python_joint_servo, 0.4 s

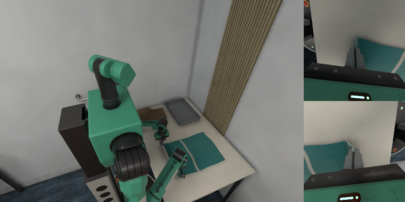R joints -6 11 -27 120 8 -111 -60, 354 -139 69, -2 0 -100, -100 -1 2, 4. L joints -2 14 -32 119 12 -110 -52, 358 126 68, -2 0 -100, 100 2 -2, 3. Torso joints 724. Base. Camera 55 -552 1080, 26 75 -62, 94 -34 -2
right.servo_j([-0.097, 0.187, -0.463, 2.095, 0.146, -1.936, -1.050])
right.gripper.move(0.004)
left.servo_j([-0.035, 0.240, -0.551, 2.074, 0.213, -1.926, -0.913])
left.gripper.move(0.003)
torso.move(0.724)
base.move(0.000, 0.000, 0.000)

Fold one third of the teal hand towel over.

right.servo_j([0.230, 0.365, -0.651, 1.986, 0.558, -2.012, -0.759])
right.gripper.move(0.000)
left.servo_j([0.255, 0.338, -0.668, 1.964, 0.560, -2.018, -0.720])
left.gripper.move(0.000)
